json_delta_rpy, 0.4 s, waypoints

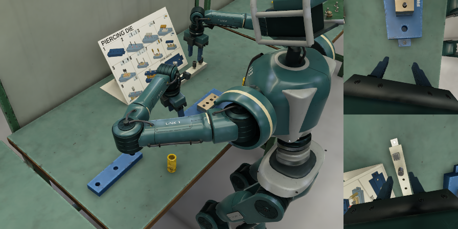R 566 -257 916, 0 0 -100, -100 2 0, 43. L 362 126 934, -5 -18 -98, -96 29 -1, 63. Base. Camera -256 884 1834, 47 -56 -68, -76 -65 0

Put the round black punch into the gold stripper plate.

{"right": {"position": {"x": -0.1, "y": 0.1, "z": 0.2}}, "left": {"position": {"x": -72.4, "y": 125.1, "z": 0.2}, "rotation": {"roll": -6.5, "pitch": 2.6, "yaw": -10.9}}, "base": {"forward": -0.2, "left": -0.1, "turn_left": 0.0}}
